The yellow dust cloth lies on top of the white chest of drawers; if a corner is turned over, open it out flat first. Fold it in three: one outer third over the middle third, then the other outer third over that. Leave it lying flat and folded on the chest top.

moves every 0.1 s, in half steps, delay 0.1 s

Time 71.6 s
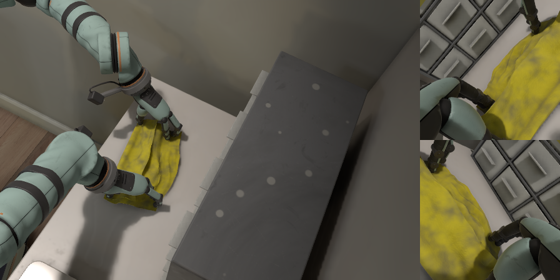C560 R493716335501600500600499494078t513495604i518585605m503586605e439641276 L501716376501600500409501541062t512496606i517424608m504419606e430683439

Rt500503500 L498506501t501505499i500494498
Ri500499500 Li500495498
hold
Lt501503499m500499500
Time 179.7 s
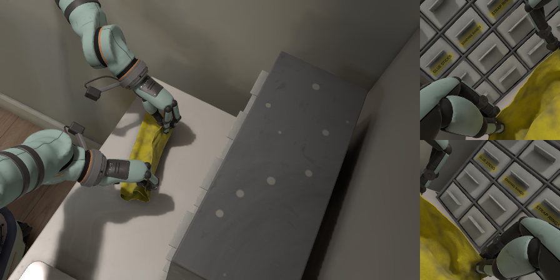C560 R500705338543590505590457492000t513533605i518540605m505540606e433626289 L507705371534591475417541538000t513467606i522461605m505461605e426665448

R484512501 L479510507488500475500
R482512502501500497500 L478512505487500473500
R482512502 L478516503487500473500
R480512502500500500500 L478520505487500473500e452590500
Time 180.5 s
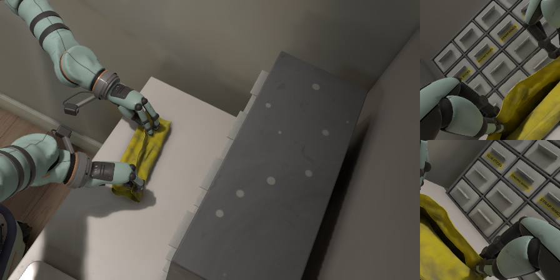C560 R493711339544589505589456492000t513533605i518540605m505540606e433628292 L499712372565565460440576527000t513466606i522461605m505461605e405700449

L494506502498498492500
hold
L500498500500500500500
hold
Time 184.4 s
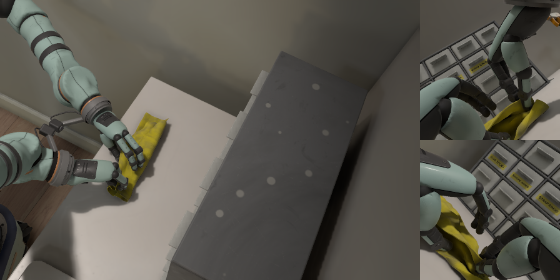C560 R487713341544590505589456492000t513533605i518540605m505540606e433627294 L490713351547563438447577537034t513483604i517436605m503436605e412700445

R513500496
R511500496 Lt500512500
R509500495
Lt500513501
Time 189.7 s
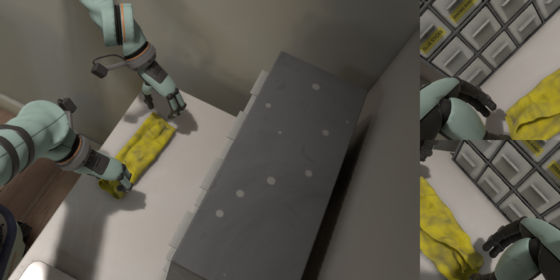C560 R482707340503600509595500470034t513516604i518562606m503563605e432622286 L505705381505599490410509543037t513486605i517436605m503436605e430633440

hold
hold
hold
R497496499
hold
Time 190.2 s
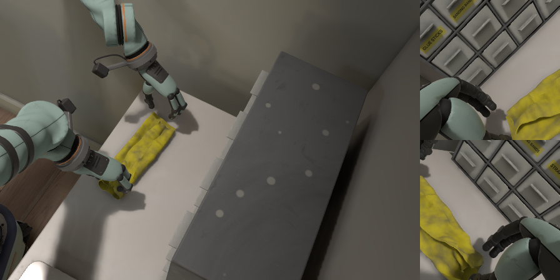C560 R482707340503600508595500470034t513516604i518562606m503563605e432622286 L505705381505599490410509543037t513486605i517436605m503436605e430633440

hold
L496496499
hold
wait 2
R492498509501502502500 L501498489493502490500
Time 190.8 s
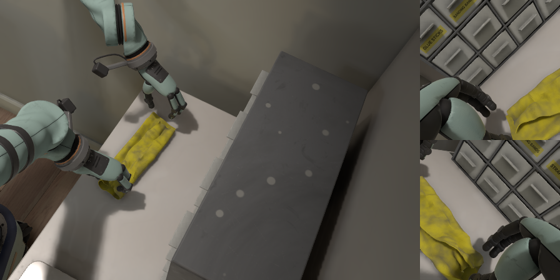C560 R482707340503600509595500470034t513516604i518562606m503563605e432622286 L505705381507599489410511543037t513486605i517436605m503436605e430633440

R487500519501504504500 L504500480485504478500
R486504523502506506500 L502506474481508474500
R488506521502508508500 L499512469478510476500
R488512514 L497518471478510476500
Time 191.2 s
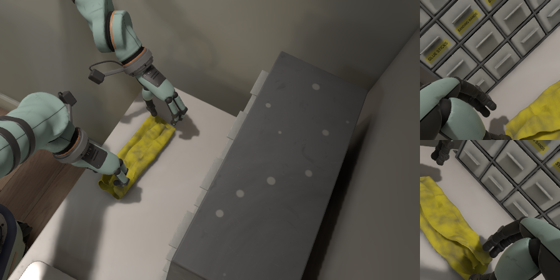C560 R479708345499600509594504466034t513516604i518562606m503563605e432624290 L506707376521595476416530545037t513486605i517436605m503436605e429643445

R488516508 L494520481482508476500
R489518504 L491518492488504483500
R488518502 L491518499496500493500
R492518500 L494516500
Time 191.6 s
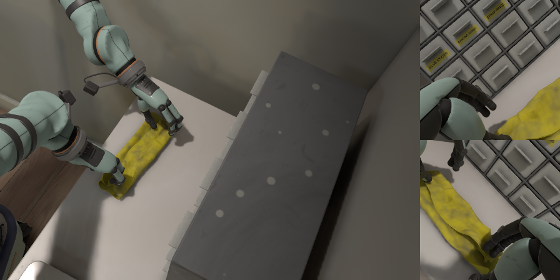C560 R477713346498600510594505465034t513516604i518562606m503563605e433626292 L505712373531589467422544544037t513486605i517436605m503436605e426657449

R496516499 L496514499
R497510499 L497508499
L497500499
R499490496i500501500 L497492499t500501500
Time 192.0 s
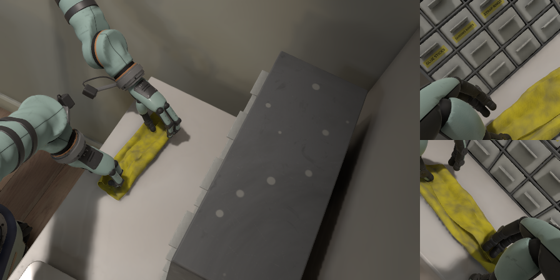C560 R477715346499600510594505465033t513516604i518562605m504562605e433628293 L505713374531589467422544544035t513484605i517436605m503436605e426659449

R501480496 L499482498501500502500
R503468491 L500468506507498510500
R509460482 L500460519517496520500
R513464475 L500462525520492525500
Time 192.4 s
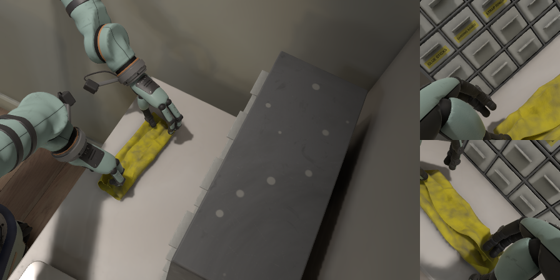C560 R479709344498600510594505465034t513516604i518563606m504563605e432624290 L505708377522594474417532545036t513485605i517436605m503436605e428647447

R513476475 L499470530522488522500
R508486485 L498482520515492514500e507442470
L498492507e507474483
Le506496492
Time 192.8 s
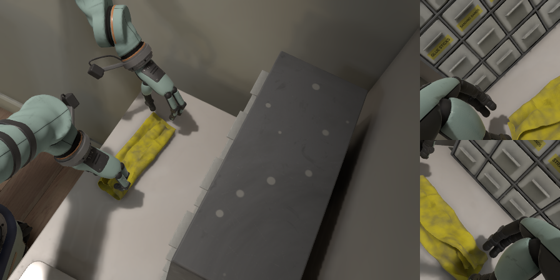C560 R481707341498599510594505465034t513516604i518563606m504563605e432622287 L505705381515597483412521543036t513485605i517436605m503436605e429633442

L497496499
hold
hold
hold
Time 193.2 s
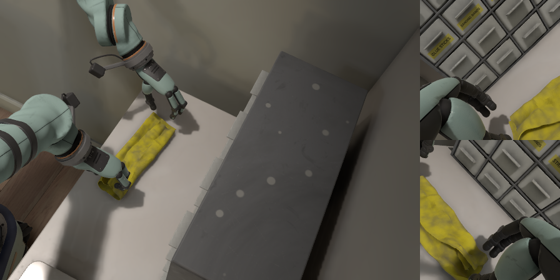C560 R481707341498600510594505465034t513516604i518563606m504563605e432622287 L505705381515598483412521543036t513485605i517436605m503436605e429633442

hold
R495486497t500494500i500506500m500506500 L496488499503500501500t500506500i500495500m500495500
R492472494499500496500t500489500i500511500m500512500 L492474500505500503500t500511500i500489500m500489500
R486458490496500495500t500484500i500516500m500516500 L487458500506500505500t500516500i500484500m500485500
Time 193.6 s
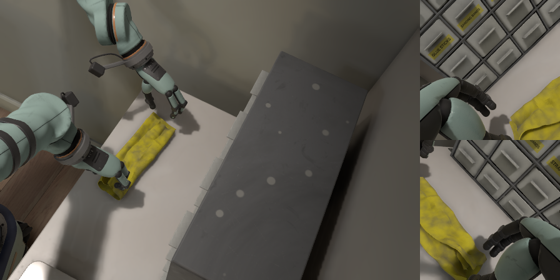C560 R480703341500600509594503465049t513509604i518571606m504571605e431620286 L504701381513598485412518544051t512492605i518429605m503429605e428631442

R481448487494500495500t500485501i500517500m500517500 L484448501508498506500t500517500i500483500m500483500
R474444485494500495500t500483499i500516499m500516500 L478444505509498508500t500516498i500486499m500484500e486462494
R470442486496500495500 L475444506509500508500e481466500
R470446486496502495500 L475448506506500506500i500496499
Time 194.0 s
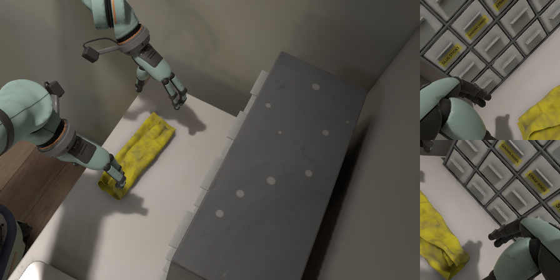C560 R475692338504600506594499465080t513492604i518587605m503588606e426610284 L501691383509599491411512544081t513509604i518413605m503412606e423623442

R472456486 L477456505506500506500
R478466490497500499500 L481466506
R485476492 L488476502503500503500
L494486500
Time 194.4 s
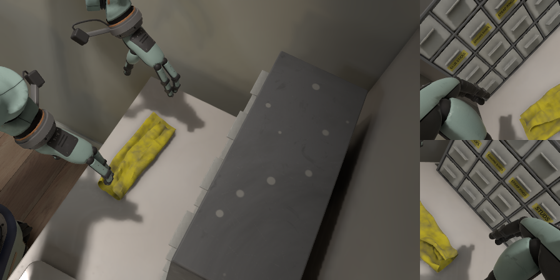C560 R471685336505600504594496465080t513490603i518587605m503589605e422605282 L497684384505600494411507544081t512511603i518411604m503410605e420621444

hold
R497496499
hold
hold
hold
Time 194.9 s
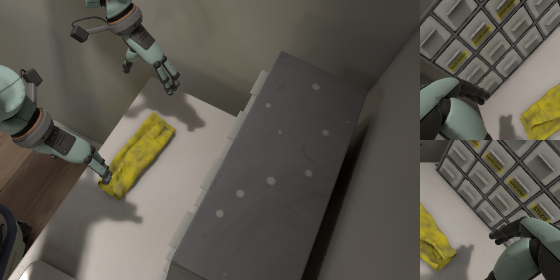C560 R471685336505600504594497465080t513490603i518587605m503589605e422604282 L497684384505600494411507544081t512511603i518411604m503410605e420620444

hold
hold
hold
hold
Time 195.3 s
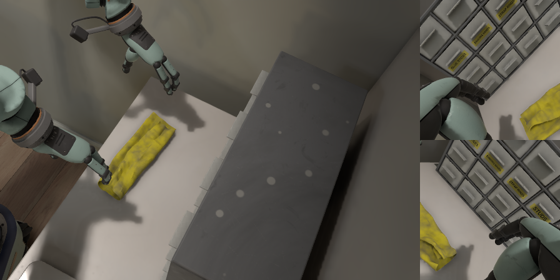C560 R471685336505600504594497465080t513490603i518587605m503589605e422604282 L497684384505600494411507544081t512511603i518411604m503410605e420620444

hold
hold
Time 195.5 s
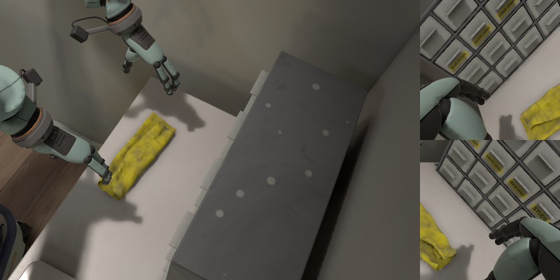C560 R471685336505600504594497465080t513490603i518587605m503589605e422604282 L497684384505600494411507544081t512511603i518411604m503410605e420620444

hold
hold
hold
hold
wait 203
done
